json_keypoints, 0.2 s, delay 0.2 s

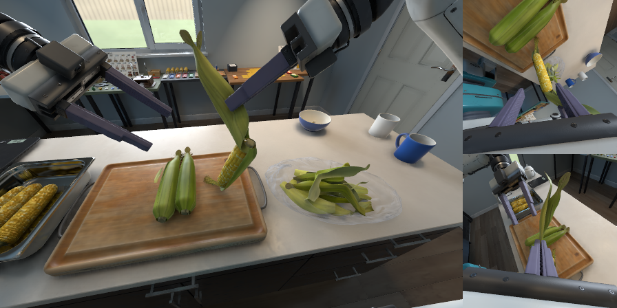R 437 -84 328, 24 71 -67, 77 -56 -31, 2. L 446 71 290, -13 -75 -65, 86 -41 30, 76. Base. Head -12 41. Camera 153 -18 453, 74 -16 -66, -21 -98 0
{"right": {"points": [408.0, -168.1, 407.6, 428.2, -77.3, 331.0, 445.4, -89.7, 324.1]}, "left": {"points": [461.4, 160.7, 367.5, 487.2, 51.1, 303.9, 404.2, 90.6, 275.1]}, "base": [0.0, 0.0, 0.000], "head": [-0.208, 0.716]}

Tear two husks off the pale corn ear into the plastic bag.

{"right": {"points": [432.5, -204.0, 434.8, 443.2, -108.0, 362.9, 461.7, -114.8, 359.4]}, "left": {"points": [457.0, 128.0, 357.8, 494.0, 14.8, 307.6, 401.7, 34.1, 288.3]}, "base": [0.1, 0.0, 0.000], "head": [-0.210, 0.716]}
